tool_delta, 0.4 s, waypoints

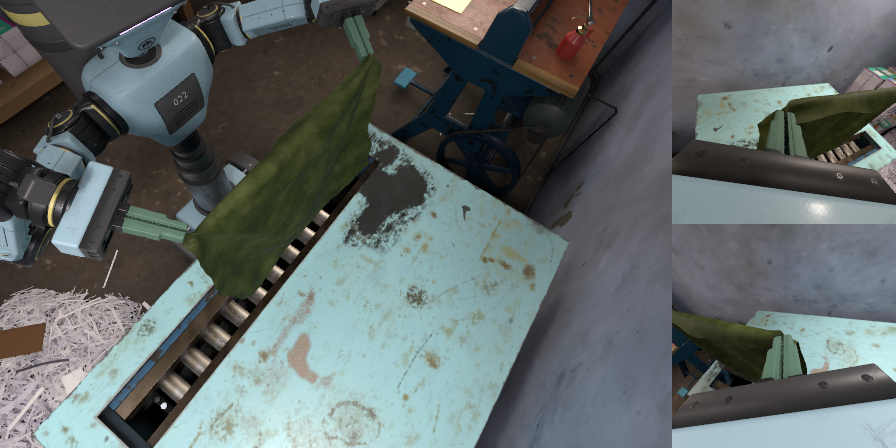R -194 457 185, 92 37 -12, -12 0 -99, 2. L 75 468 552, 40 38 -84, -90 -1 -43, 3. Camera 1803, 4 91 40, 100 -5 0

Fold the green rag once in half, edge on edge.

R500499499500500500501 L500500499500500500501
